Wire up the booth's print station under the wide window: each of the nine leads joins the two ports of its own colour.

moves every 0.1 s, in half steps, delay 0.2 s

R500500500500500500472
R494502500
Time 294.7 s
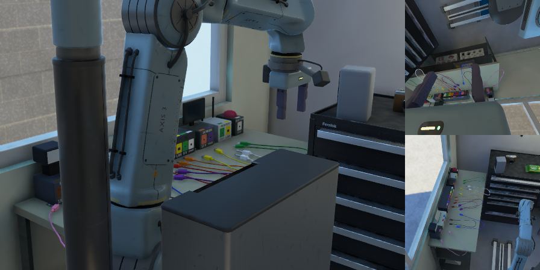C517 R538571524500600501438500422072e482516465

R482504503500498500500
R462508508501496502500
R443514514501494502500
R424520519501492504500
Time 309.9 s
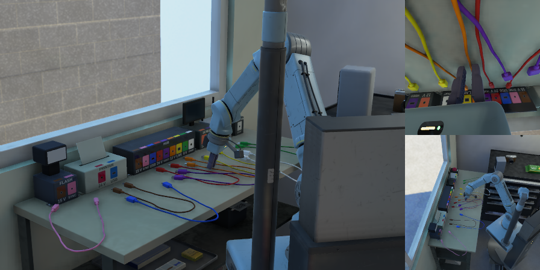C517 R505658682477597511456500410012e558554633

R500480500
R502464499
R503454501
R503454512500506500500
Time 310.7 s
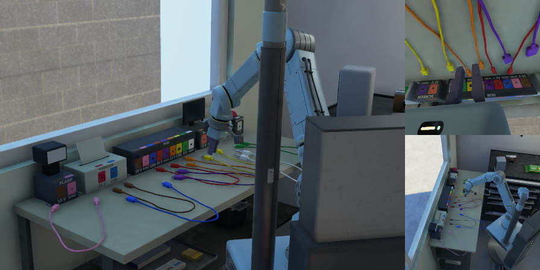C517 R506646687477597513450500413020e560550628

R497514563500520500500
R498514544502514499500
R499512524502508499500
R500506511
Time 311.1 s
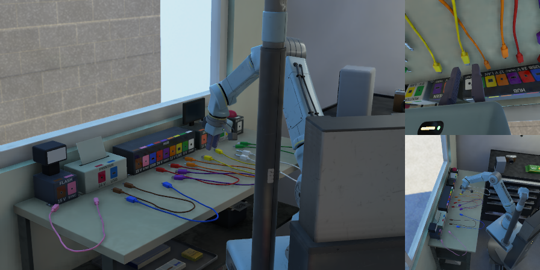C517 R505648702480597516437499422022e555557635

hold
hold
hold
hold
R494512502
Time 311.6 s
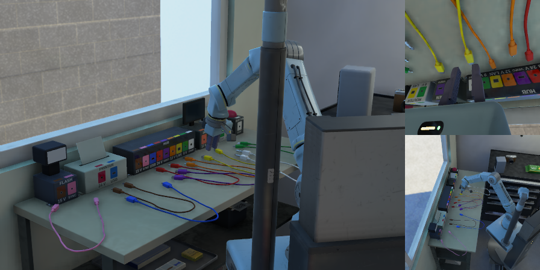C517 R505649704480597517435500424022e554559637

R489526504
R489536504498502501500
R493540505
R497532503
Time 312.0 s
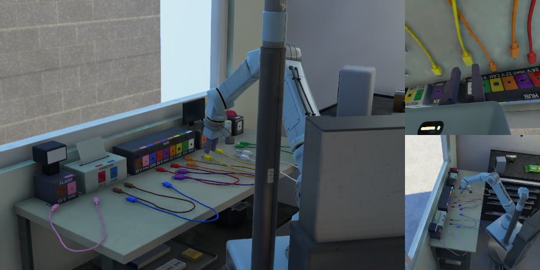C517 R503653704480597517435500424022e553560638

R498518501
R499506498
hold
R500500500
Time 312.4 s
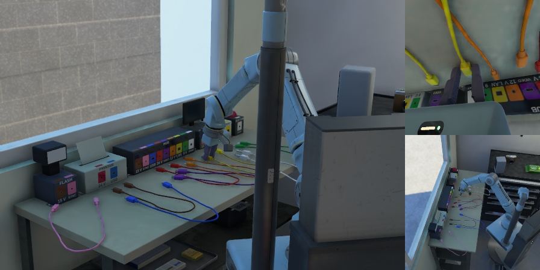C517 R503659705480597516434499425022e552564641

hold
R501500502500500500477
R503500501
R503500501
R501500502
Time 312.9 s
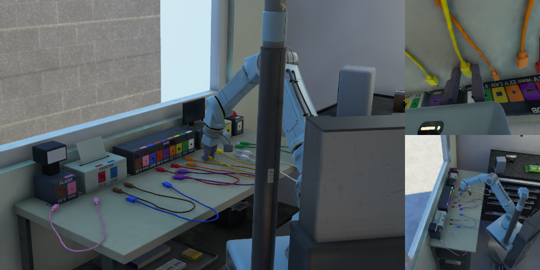C517 R503659705480597516434499425019e551564641

hold
hold
hold
R497488499
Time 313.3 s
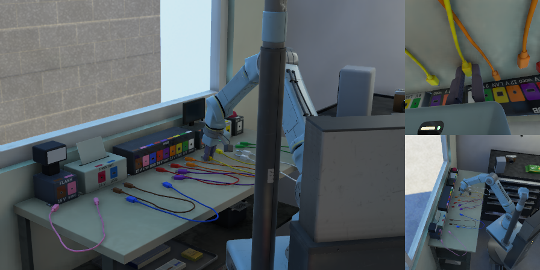C517 R503659705480597516434499425014e552564642

R490476497500498500500
R465470492501496502500
R441472487503496501500
R430478487503496501500
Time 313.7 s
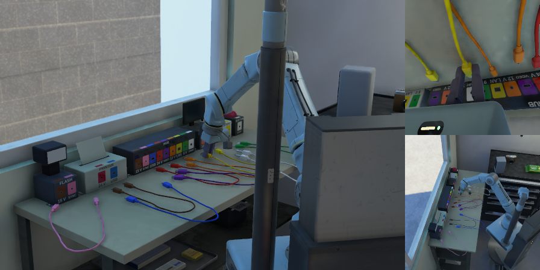C517 R501655705480597516435499424014e552563641

R432486490501496502500
R454498499500496500500
R476502505
R490500506
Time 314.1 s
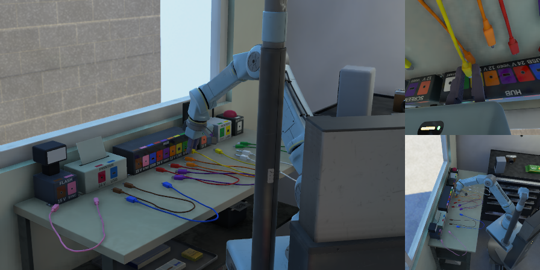C517 R487651702478596516438499422014e544563639

R493502505
hold
hold
hold
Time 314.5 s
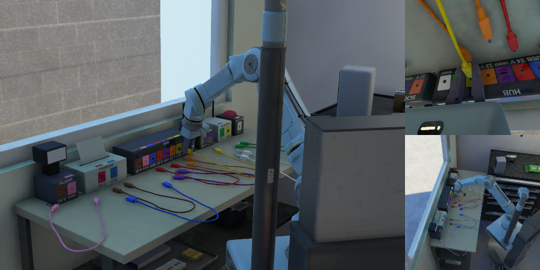C517 R484652703479596517438500422014e542565639

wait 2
R498500501
R496500501
R495500504
R493500505
R491500506
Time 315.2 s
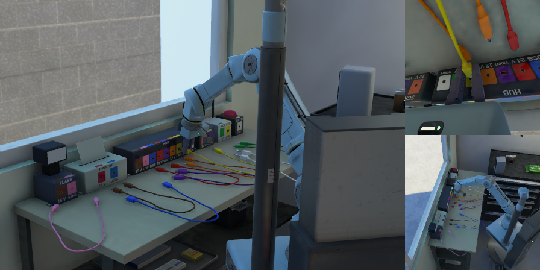C517 R484652704478596517438500422014e542566639

R491498506
R492500507
R491500506
R490500506
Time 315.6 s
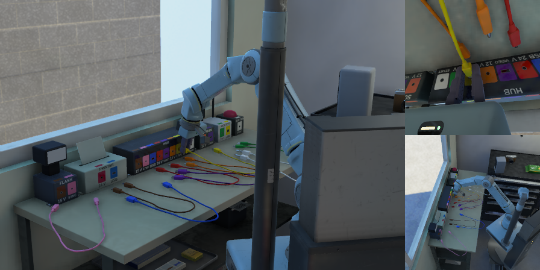C517 R482652705479596516438500422014e541567640

R486500508
R486498508
R484498508
R480500510
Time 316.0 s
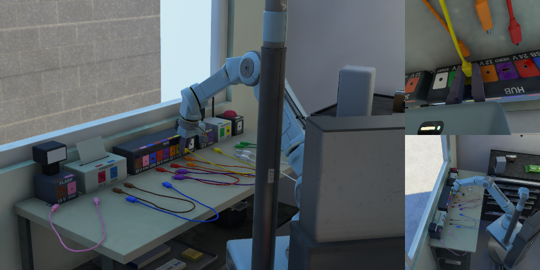C517 R482652705479597516437500422014e539568641

R477498511
R477498511
hold
hold
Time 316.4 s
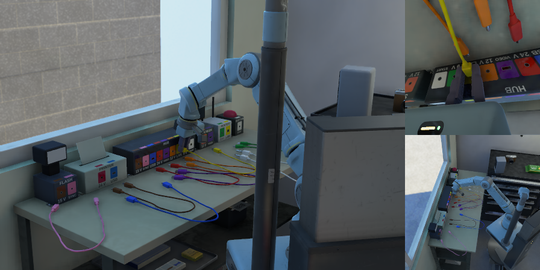C517 R481652706480597515437500422014e538570641

R493498505
R500498500
R502498499
hold
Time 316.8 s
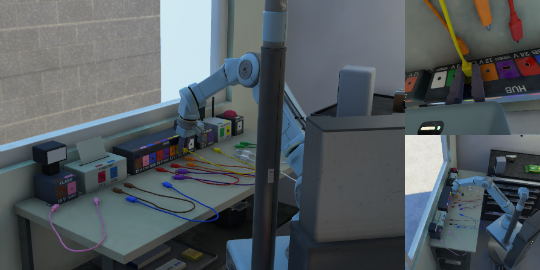C517 R481652706480597516437500422014e538569641

R501498497
hold
R501498497500500500510
R499498498500500500505
R499500498
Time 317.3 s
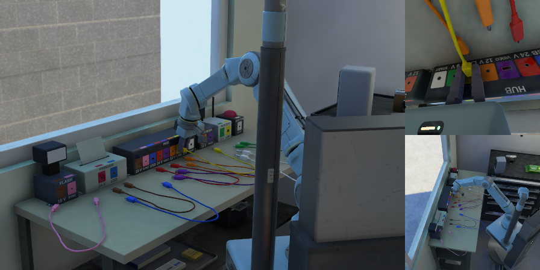C517 R481652706479596517438500422014e539569641

hold
hold
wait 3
R502480499
R504464499
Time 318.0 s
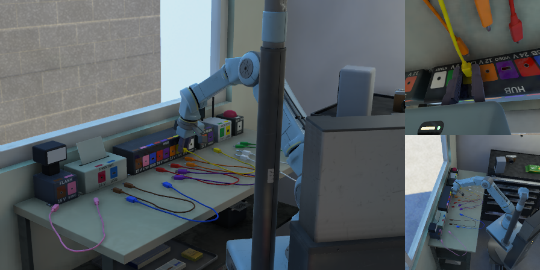C517 R481652706479596517438500422019e539569641

R514468497
R526486496500500500503
R551494499500502500500
R575496499500504500500
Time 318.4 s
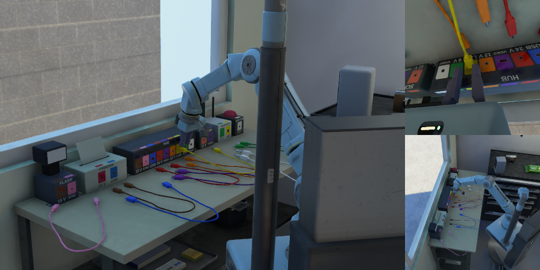C517 R483646705479596517438500421019e541566639

R592498500498504501500
R599500500497504499500
R601502501499504498500
R599502500500504500500
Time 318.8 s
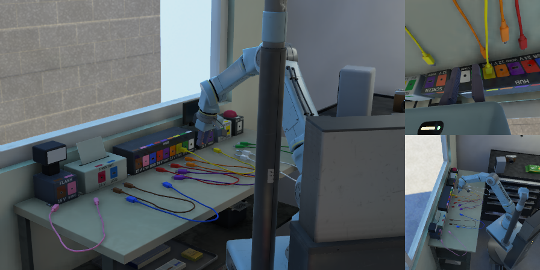C517 R500645706479596517436499423022e550560638

R601504499500506500500
R599504500
R585506499499504498500
R573510499
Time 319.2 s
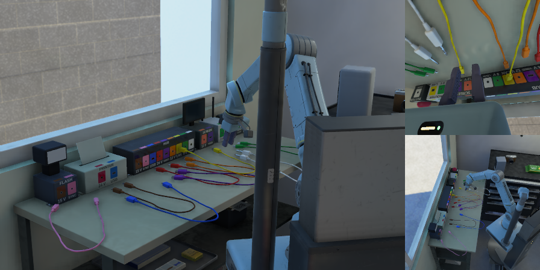C517 R522646706480596518433500426022e563555635

R549510500498502501500
R530508501
R513506499
hold
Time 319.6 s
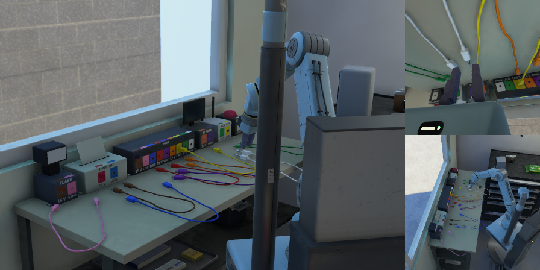C517 R535648706480596518432499427022e571554634

hold
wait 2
R495514504
R490528508
R490540508499500498500
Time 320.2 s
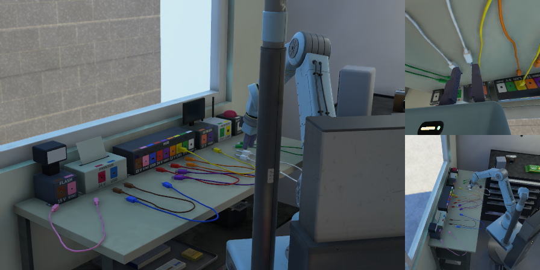C517 R536648706480596517432499427022e572554635

R491542506
R495534504
R501522502
hold
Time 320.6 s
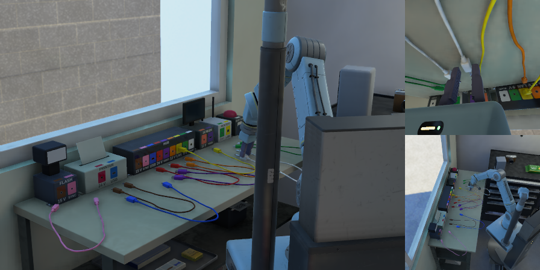C517 R534657708481597517432500427022e570558639

R500502500
hold
hold
R501500502500500500478
R503500501
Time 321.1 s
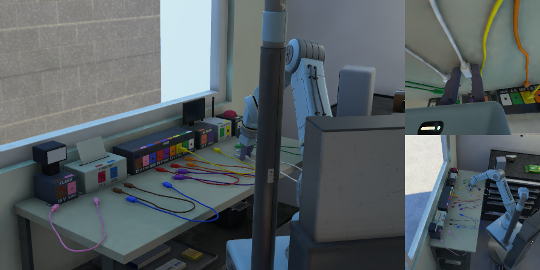C517 R534659708481597517432500427022e570559640

R503500501
hold
hold
R501484497
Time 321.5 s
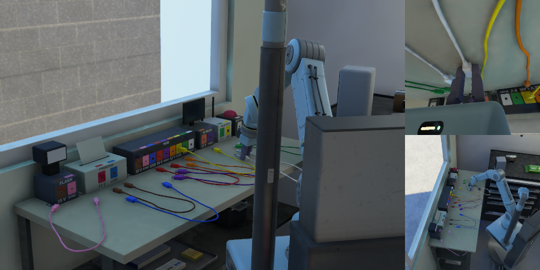C517 R535659708481597517432500427013e570559641

R503468497500498500500
R490456497
R470458501500496500500
R436470508
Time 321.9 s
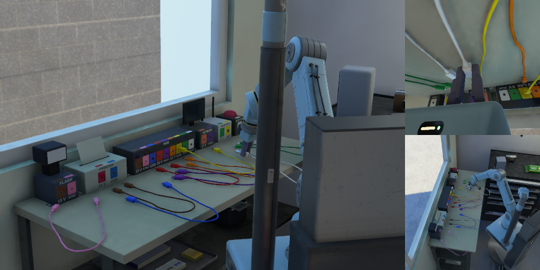C517 R535654707481597517432500426013e571558639

R407488515500496500500
R391500519500494500500
R393500518500494500500
R406504518500494500500
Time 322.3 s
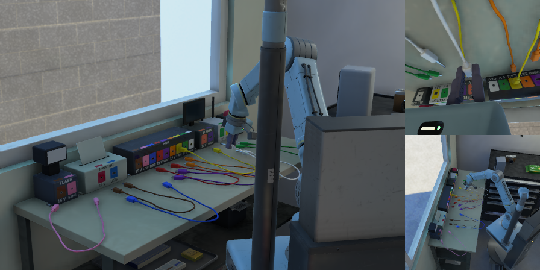C517 R519649709480597516435500424013e564558638

R420510516
R452512510500498500500
R479514506500498500500
R494508507
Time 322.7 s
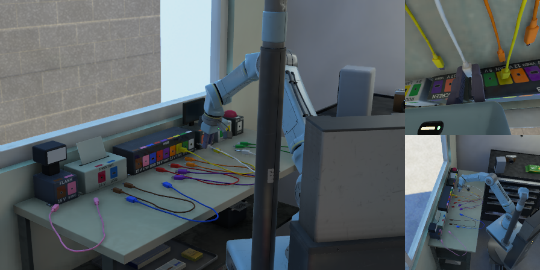C517 R500650713480597515438499422013e551565643

R496504506
R496500501
hold
hold
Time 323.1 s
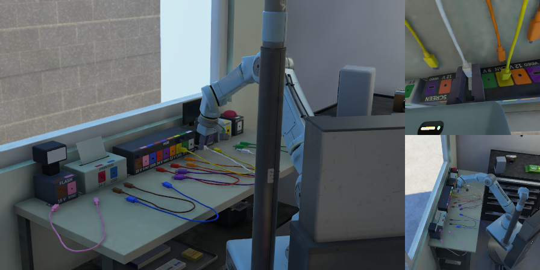C517 R498652714480597515438499421013e549568645

hold
hold
hold
hold
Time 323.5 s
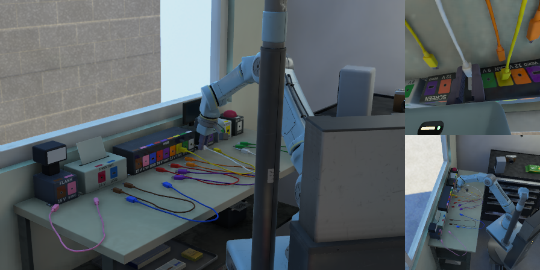C517 R498652714480597515438499421013e549568645

hold
R499500503
R497500503
R493500505
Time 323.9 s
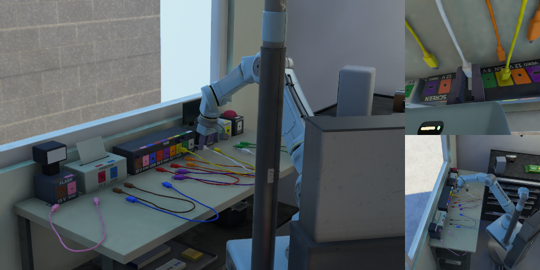C517 R498652714480597515438499421013e549568644

R492500507
R490500508
R491500506
R491500506
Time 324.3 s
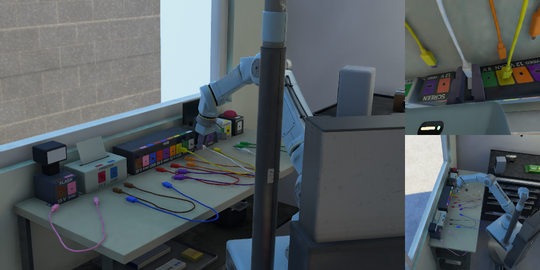C517 R497652715480597515438499421013e548569645

R492500507
R490500508
R490500508
R490500506
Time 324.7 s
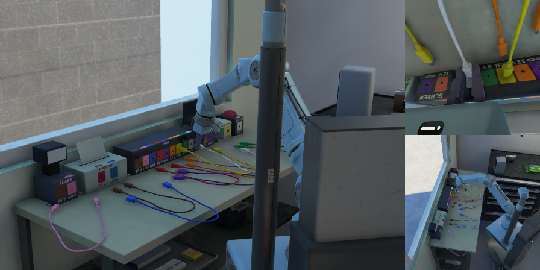C517 R495652717480597515438499422013e547571646

R488500507503500501500
R488500507
hold
hold
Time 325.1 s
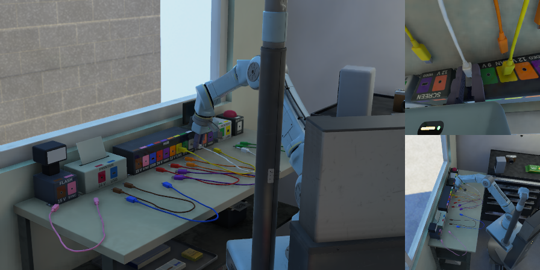C517 R493652717480597515438500422013e545572647

hold
R491500504
R484500504
R481500507
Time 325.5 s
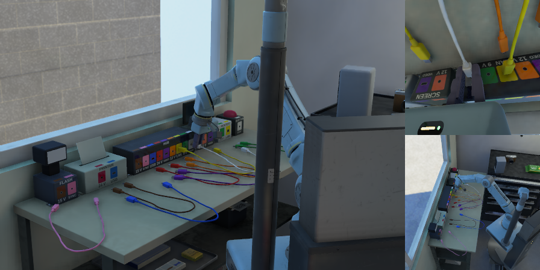C517 R493652718480597515438500422013e545573647

R480500510
R477500511
R475500514
R473500513
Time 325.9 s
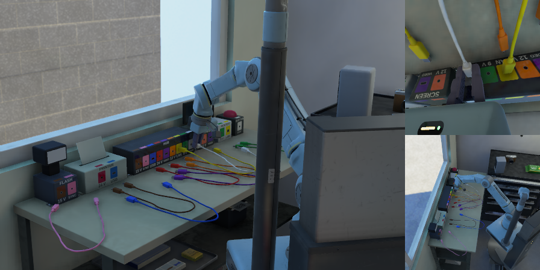C517 R493652718481597515437500422013e544574647

R471500514
R468498512
R468498512
R469498510
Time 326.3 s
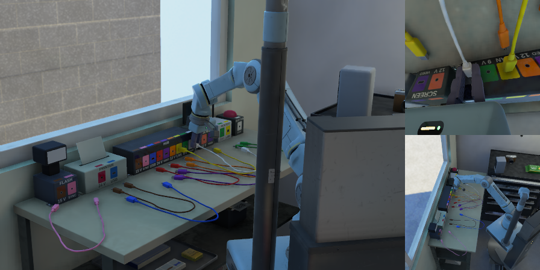C517 R491652719481597515437500422013e543575648

hold
hold
R487500505
R500500500
R504500499
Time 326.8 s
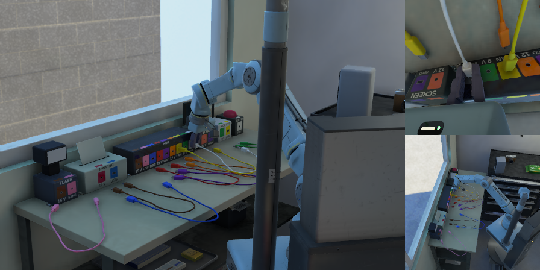C517 R491652719482597515437500422013e542576648

hold
hold
R499500496500500500510
R497500497500500500505
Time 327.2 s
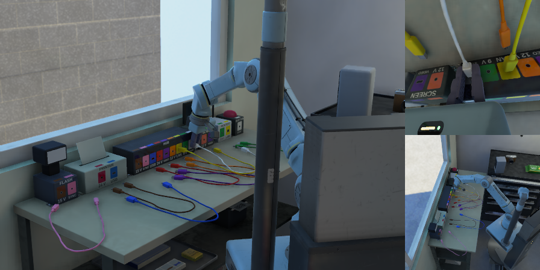C517 R491652720480597516438500422013e544575648

hold
hold
hold
hold
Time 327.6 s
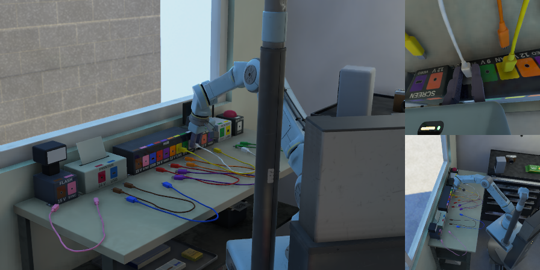C517 R491652719480597516438500422018e543575647

hold
R502480499
R504464499
R514466497503502501500
R526484501503504503503
R555492504507506506500
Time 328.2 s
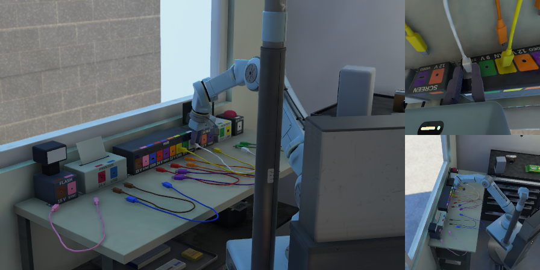C517 R491648719480597516438500422018e544573646

R583496508510510509500
R599498511511514513500
R604500513512516515500
R606500512512516515500
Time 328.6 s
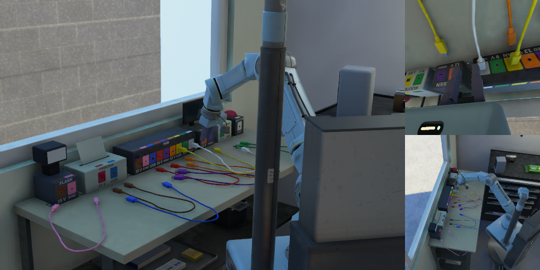C517 R503645720477595522434501425021e553566644

R604502513513514512500
R595506512511512511500
R583510508508512510500
R558510505507508506500
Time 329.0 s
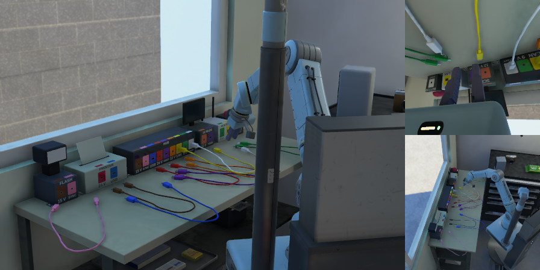C517 R525646723470589534426501433021e570560641

R534508504503504503500
R514506503
hold
hold
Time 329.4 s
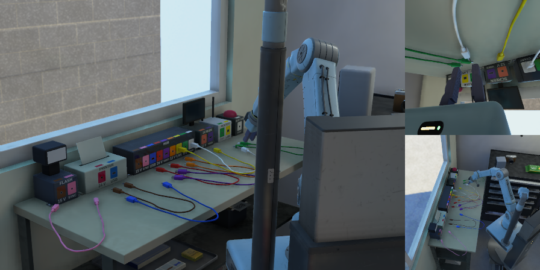C517 R539647725468586540421500438021e580560641

hold
hold
R492512507
R485526517
R484540519
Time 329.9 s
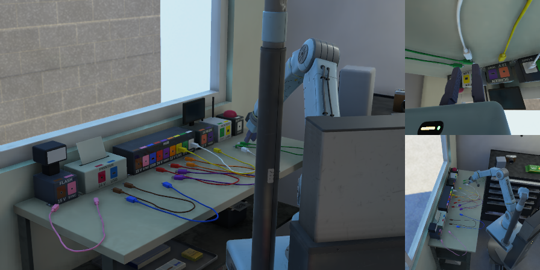C517 R539648725468586540421500438021e580560641

R489542515503500501500
R493536509
R497522503
R500508500
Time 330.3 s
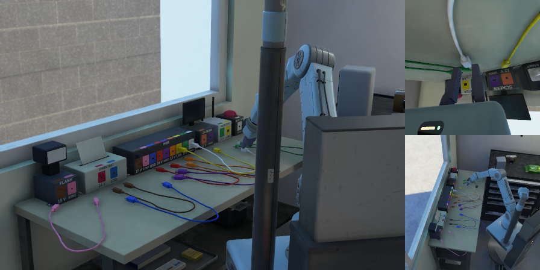C517 R536655728468586541422500438021e578565646

hold
hold
R503500501500500500479
R503500503
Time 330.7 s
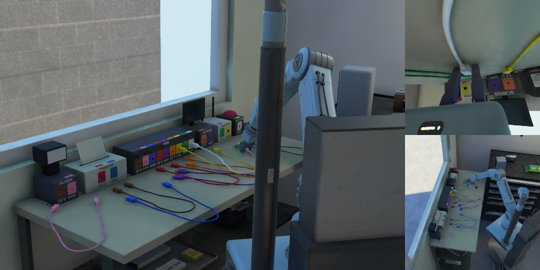C517 R536658729468585541422500438021e578567647

hold
hold
hold
R500488500503498497500
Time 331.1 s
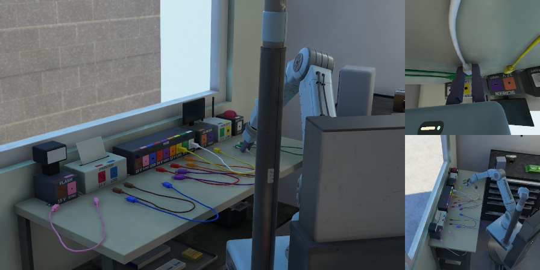C517 R536658729468585541422500438013e579567647

R502474506508496493500
R506466521514494486500
R510466543519492482500
R516478569522488479500
